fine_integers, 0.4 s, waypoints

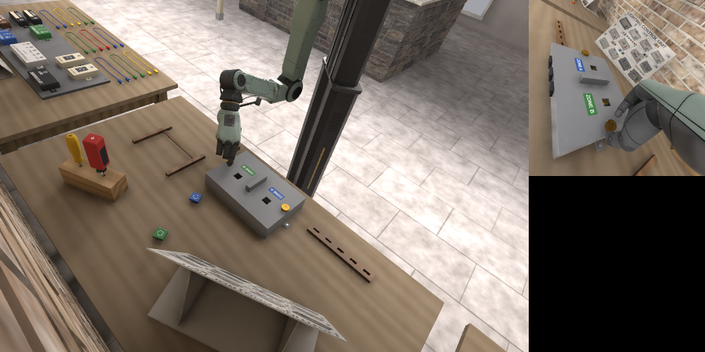R 300 359 93, 1 7 -100, 0 100 7, 20, tips 19 29 148, 20 85 150, 8 52 89, -13 48 79. Base. Camera 321 1163 835, -14 -69 -71, -99 2 17
29992,35950,9258,-12,31335,1057,2039,1932,2906,14847,1960,8496,14978,821,5213,8900,-1330,4849,7922,0,0,0

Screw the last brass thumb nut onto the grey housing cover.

30009,35952,8198,-5,31329,1115,1493,1942,3086,14851,1970,8307,14983,821,5213,8999,-1330,4849,8022,2,-1,-1
